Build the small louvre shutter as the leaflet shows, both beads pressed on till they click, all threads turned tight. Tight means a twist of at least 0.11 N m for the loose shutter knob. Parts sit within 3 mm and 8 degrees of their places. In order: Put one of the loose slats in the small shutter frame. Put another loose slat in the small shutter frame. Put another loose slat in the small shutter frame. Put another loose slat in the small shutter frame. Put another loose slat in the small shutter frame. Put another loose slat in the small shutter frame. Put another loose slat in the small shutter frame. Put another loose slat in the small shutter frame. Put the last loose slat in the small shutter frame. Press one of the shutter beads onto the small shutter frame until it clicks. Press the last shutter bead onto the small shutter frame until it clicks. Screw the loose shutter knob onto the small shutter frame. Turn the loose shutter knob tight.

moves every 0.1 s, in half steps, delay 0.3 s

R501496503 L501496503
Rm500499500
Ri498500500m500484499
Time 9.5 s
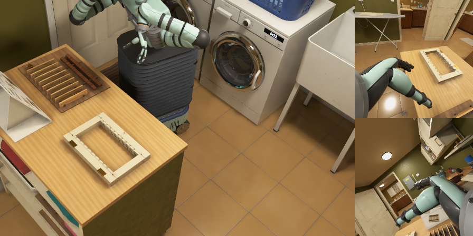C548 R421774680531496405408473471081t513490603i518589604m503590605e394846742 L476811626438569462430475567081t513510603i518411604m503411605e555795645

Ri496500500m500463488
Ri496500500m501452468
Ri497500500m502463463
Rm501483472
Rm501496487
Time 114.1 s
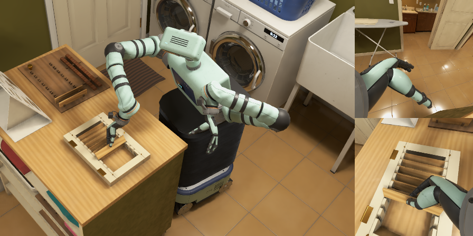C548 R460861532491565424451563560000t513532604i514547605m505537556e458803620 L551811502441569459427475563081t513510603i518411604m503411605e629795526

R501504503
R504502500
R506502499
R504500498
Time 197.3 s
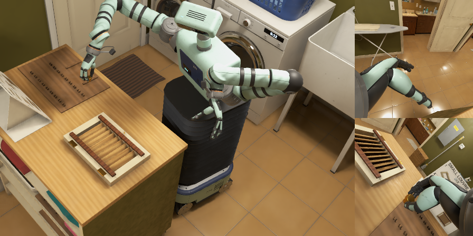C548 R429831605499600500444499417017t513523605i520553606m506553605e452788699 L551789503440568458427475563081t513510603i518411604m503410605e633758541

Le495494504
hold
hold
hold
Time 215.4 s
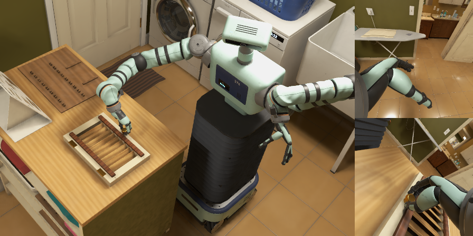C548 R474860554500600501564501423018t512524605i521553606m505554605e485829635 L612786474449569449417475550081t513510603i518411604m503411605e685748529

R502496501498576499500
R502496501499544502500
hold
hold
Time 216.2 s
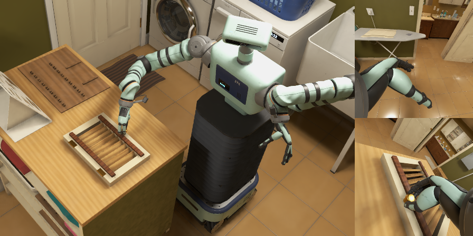C548 R474860554500600500473500404018t513524605i521554606m505554605e491840645 L612786474449569449417475550081t513510603i518411604m503411605e685748529

R503498499500474500500t500499500i500502500m500502500
R502498501500454500500t500498500i500503499m500503500
R502498501500434500500t500498500i500504500m500504500
R502498501500414500500t500494500i500508500m500507500
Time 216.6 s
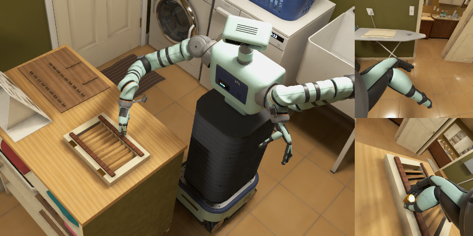C548 R474860553500600500481500402020t513522605i521554606m505555605e490840644 L612786474449569449417475550081t513510603i518411604m503411605e685748529

R499496502500400500500t500495500i499506500m500505500
R499494502500394500500t500497500
R502494501498394499500i499500500
R502496501498394499500
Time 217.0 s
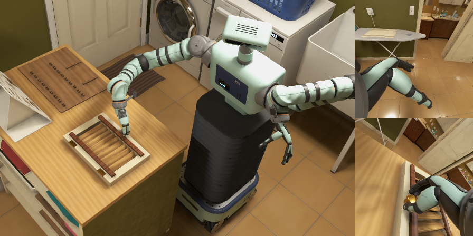C548 R474861553500600501536501407030t513518605i521560606m505560605e487835642 L612786474449569449417475550081t513510603i518411604m503411605e685748529

R502496501500392500500t500501500
R502494501502392501500
R502494501501394503500
R502496501499394502500
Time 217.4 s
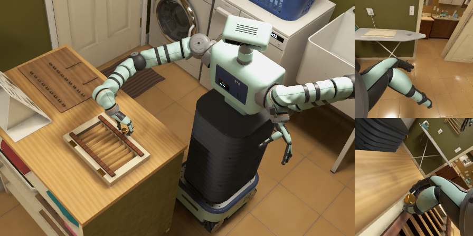C548 R474861553501600500592499461033t513516605i520562606m505562605e483821627 L612786474449569449417475550081t513510603i518411604m503411605e685748529

R502496501501392503500
R502494501501392503500
R503496502501392503500
R502498504502392504500
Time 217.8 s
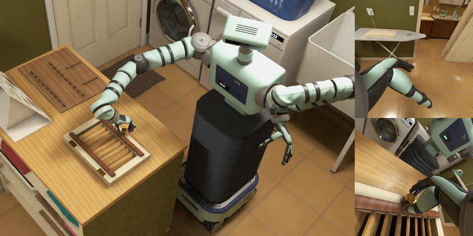C548 R474861553501600499592499540032t513517605i520561606m505562605e486807606 L612786474449569449417475549081t513510603i518411604m503411605e685748529

R501498506502392504500e508470488
R501498506502392501500
R502500504500392500500
R502498504500392500500
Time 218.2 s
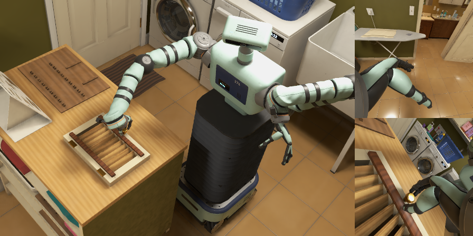C548 R474860553500600500534500594032t513517605i520561606m505562605e492797596 L612786474449569449417475549081t513510603i518411604m503411605e685748529

R501498503500394500500
R501498503500394500500e480476542
R501496503500394500500
R501496503498396499500
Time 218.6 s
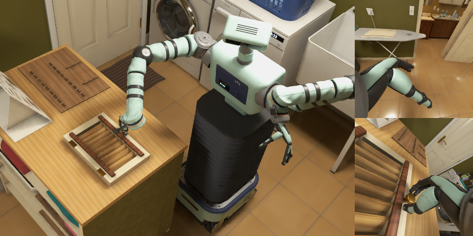C548 R474860553500600500453500589032t513517605i520561606m505562605e490789599 L612786474449569449417475550081t513510603i518411604m503411605e685747529

R501496503498396499500
R501498503498396499500
R501498503498394499500
R499498502498394499500
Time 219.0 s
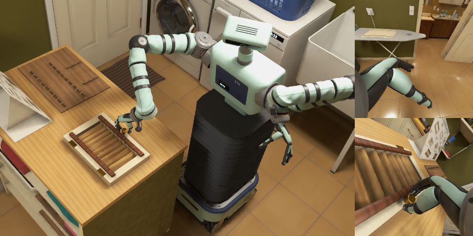C548 R474860553500600501404500527032t513517605i520561606m505562605e485783611 L612786474449569449417475550081t513510603i518411604m503411605e685748529

R499498502498396499500
R500498504499396497500
R498498503499396497500
R498498503498408496500
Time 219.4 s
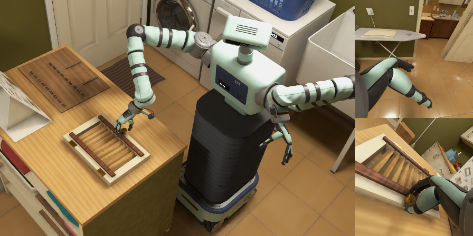C548 R474860553500600501414500448032t513517605i520561606m505562605e481782628 L612786474449569449417475550081t513510603i518411604m503411605e685748529

R497496501497426498500
R497494498496458500500
hold
R499496502499500497500
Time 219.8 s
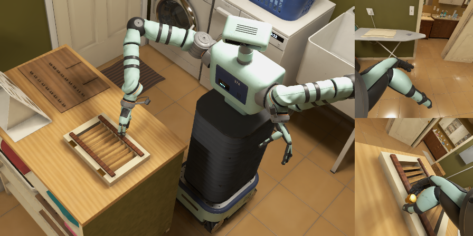C548 R475861554500600502471502404032t513517605i520561606m505562605e481782640 L612786474449569449417475550081t513510603i518411604m503411605e685748529

hold
R499498502
hold
Rt500505500i500495500m501497500
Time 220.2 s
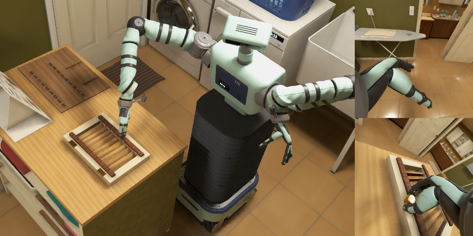C548 R474860553500600500483500401032t513517605i520561606m505562605e481781641 L612786474449569449417475550081t513510603i518411604m503411605e685748529

Rt500507500i500493500m501495500
R502498501i500493500m500495500
Rt500506500i500493500m500494500
R500498500499502502500t500501499i500493499m500494499
Ri500498499m500494500
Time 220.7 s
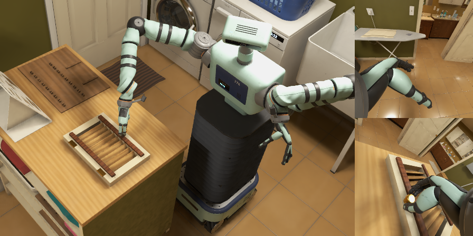C548 R474860553500600500483500401026t513520605i520558606m506560606e481781641 L612786474449569449417475550081t513510603i518411604m503411605e685748529

R502498501500502500500m500495500
Rt500508499i499496499m500500499
R501498503500504500500t500511498i499494499m500499499
R501498503500510500500t500509499i499495500
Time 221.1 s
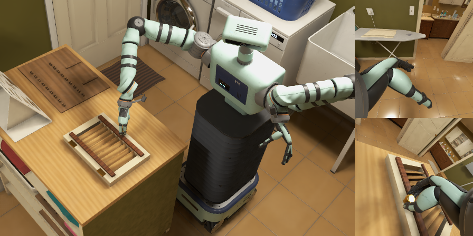C548 R474860553500600500482500402020t513521605i521553606m506553605e481781641 L612786474449569449417475550081t513510603i518411604m503411605e685748529

R501498503500518500500i499496499
R502500501500540500500i499495499m500497499
R502500501500564500500t501508498i499495498
R501498503500586500500t502509498
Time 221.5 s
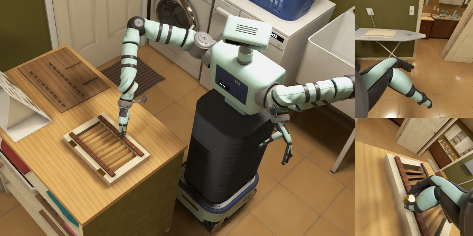C548 R474860553500600500478500402019t513522605i521553606m506554605e481781641 L612786474449569449417475550081t513510603i518411604m503411605e685748529

R501498503502602501500i499494498m499496498
R502498501501608503500
R502498501501608503500
R502498501502608501500
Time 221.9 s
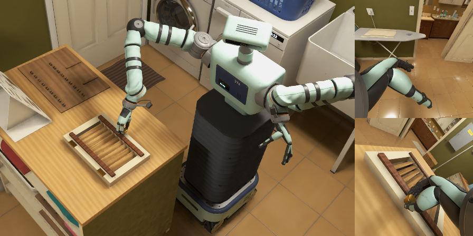C548 R474860553501600500438501422018t512523605i521553606m506554606e481783638 L612786474449569449417475550081t513510603i518411604m503411605e685748529

R502498501502608501500
R502498501502608501500
R502498501502608501500
R504498500502608501500t504510498m500497499
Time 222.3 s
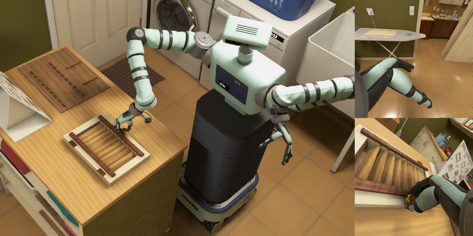C548 R474860553501600500400501492018t512522605i521552606m505553605e482783621 L612786474449569449417475549081t513510603i518411604m503411605e685748529

R504498500500608500500
R503498499500608500500
R503498499500608500500
R503496499500606500500
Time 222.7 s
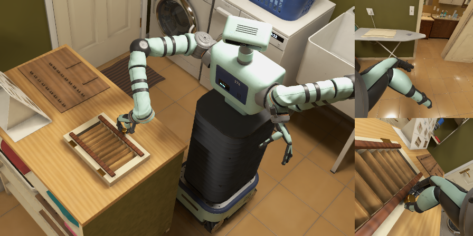C548 R474860553500600500426500567018t511522605i521552606m505554605e487786605 L612786474449569449417475550081t513510603i518411604m503411605e685748529

R502498501501608498500
R503498499498608499500
R503498499498606499500
R502498501498608499500
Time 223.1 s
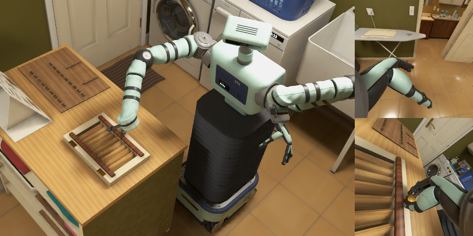C548 R474860553499600500498500600018t512523605i521553606m505554605e491793596 L612786474449569449417475550081t513510603i518411604m503411605e685748529

R501498503498608499500e477546542
R501498503498606499500
R502500504500606500500
R502498504500608500500
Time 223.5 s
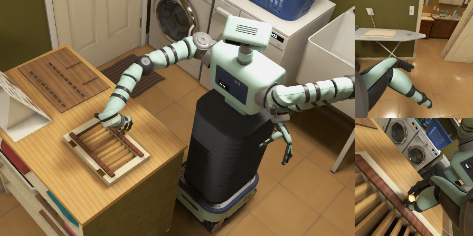C548 R474860553500600500572500569018t513523605i521553606m505554605e491800597 L612786474449569449417475550081t513510603i518411604m503411605e685748529

R501498503497608501500
R501498503496608500500e493576600
R501498503496608500500
R501498503498608499500
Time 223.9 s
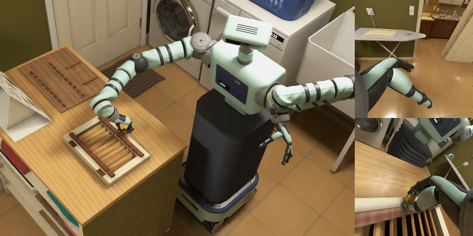C548 R474861553499600502600501496018t513523605i521553606m505554605e484812614 L612786474449569449417475550081t513510603i518411604m503411605e685747529

R501498503498608499500e520564572
R501498503497608501500
R501498503497606501500
R501498503497594501500
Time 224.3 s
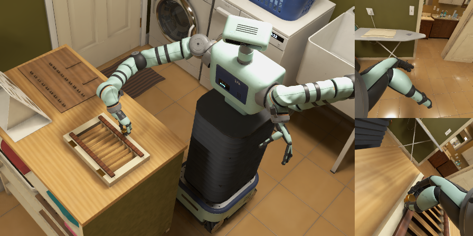C548 R474861553500600502565502424018t513523605i521553606m505554605e484826635 L612786474449569449417475550081t513510603i518411604m503411605e685747529

R502496501497576501500
R502496501499544502500
R502498501499514502500t501508498i498492498
hold
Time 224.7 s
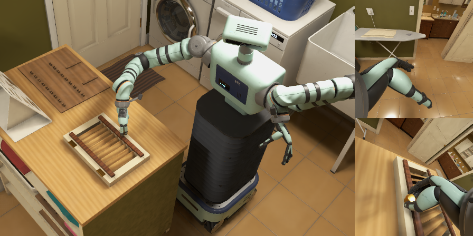C548 R474861553500600501493501400018t514523605i521553606m505554605e488836645 L612786474449569449417475550081t513510603i518411604m503411605e685748529

hold
R502496501500496500500t501504499i499497499m500498499
R502496501500492500500t501500500i501500500m500501500
R502496501500486500500t500499500i500501500
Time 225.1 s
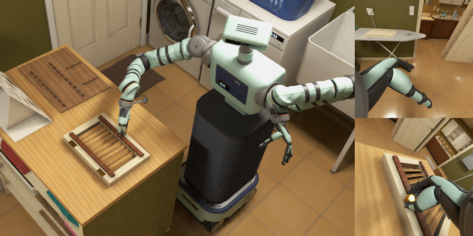C548 R474860553500600500473500404018t513523605i521553606m505554605e489837646 L612786474449569449417475550081t513510603i518411604m503411605e685748529

R502496501500476500500t500499500i500502500m500502500
R502498501500454500500t500498500i500503500m500503500
R502498501500432500500t500497500i500503500m500503500
R502496501500414500500t500494499i500508499m500507500
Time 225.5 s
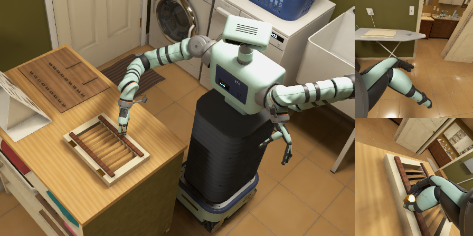C548 R474860553500600500479500402020t514522605i521554606m505555605e489837645 L612786474449569449417475550081t513510603i518411604m503411605e685748529

R501496503500402500500t499496499i499506499m500504500
R499496502498394499500e482454436
R500496500498392499500t499500500
R503496499500394500500
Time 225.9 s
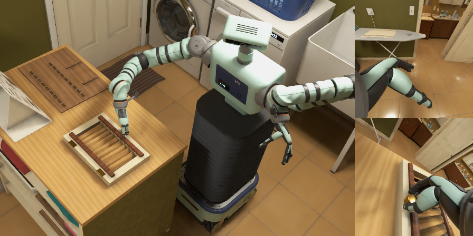C548 R474861553500600501527501404027t514519605i521558606m505559605e486832642 L612786474449569449417475550081t513510603i518411604m503411605e685748529

R502494501501394503500
R503494502502394501500
R503494502502392501500
R502494501501392503500
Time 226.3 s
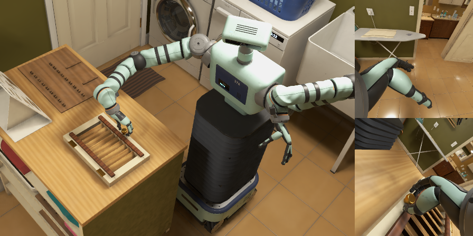C548 R474861553500600500588500453033t513516604i520562605m505561605e483820627 L612786474449569449417475550081t513510603i518411604m503411605e685748529

R502496501501394503500
R502496501502394504500
R501496503502392504500
R501496506503392502500
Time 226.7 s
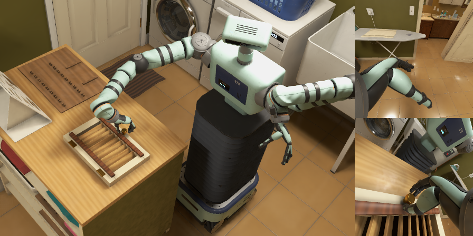C548 R474861553501600499595500532032t513517605i520562605m505561605e486806606 L612786474449569449417475549081t513510603i518411604m503411605e685748529

R502498504503392502500
R502498504501392503500e497472505
R501498506501394503500
R500498504500394500500
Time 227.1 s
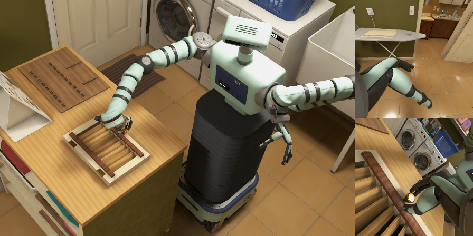C548 R474860553501600499543500590032t513517605i520562605m505561605e492797595 L612786474449569449417475549081t513510603i518411604m503411605e685748529

R501496503500394500500
R501496503500394500500
R501496503500396500500
R501498503500396500500
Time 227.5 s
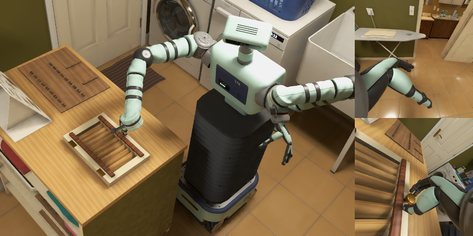C548 R474860553500600500463500593032t513517605i520562605m505561605e490789599 L612786474449569449417475550081t513510603i518411604m503411605e685748529

R501498503500394500500e475492567
R501498503498396499500
R501498503498396499500
R499496502498396499500
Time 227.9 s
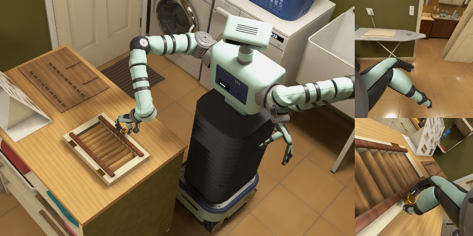C548 R474860553500600500407500537032t513517605i520562605m505561605e486783610 L612786474449569449417475550081t513510603i518411604m503411605e685748529

R498498503499394497500
R498498503499394497500
R498498503498398499500
R499496502498408499500
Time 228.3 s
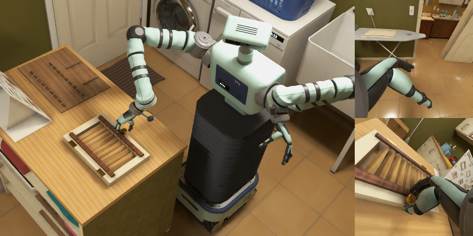C548 R474860553499600501409500458032t513517605i520562605m505561605e481782628 L612786474449569449417475550081t513510603i518411604m503411605e685748529

R497496501498426496500
R496494500497458498500
hold
Re500496496
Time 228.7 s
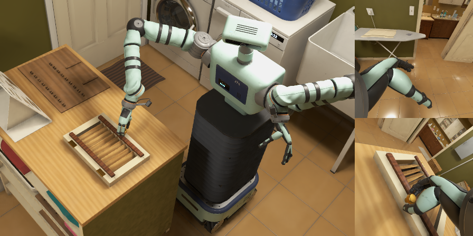C548 R475861553499600502464501407032t513517605i520562605m505561605e481782640 L612786474449569449417475550081t513510603i518411604m503411605e685748529

hold
hold
R500498500t500503500i500498500m500497500
R501500498t500505500i500495500m500495500
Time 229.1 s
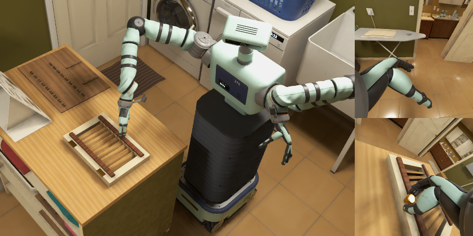C548 R474860553500600500483500402032t513517605i520562605m505561605e481780640 L612786474449569449417475550081t513510603i518411604m503411605e685748529

Rt500505500
R502498501500502500500t500505500i500495500m500495500
R502496501t500499500i500495500m500495500
R502496501500502500500t500499500i500495500m500495500
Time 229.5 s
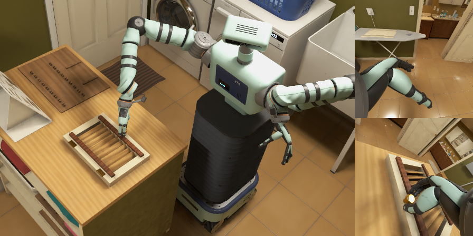C548 R474861553500600500482500402028t513519605i520560605m505559605e481780640 L612786474449569449417475550081t513510603i518411604m503411605e685748529

Ri500495500m500495500
R502498501500504500500i500495500m501500500
R503498502500508500500t500504499i500499499m500499499
R502498504500518500500t501509498i499498499m500497498
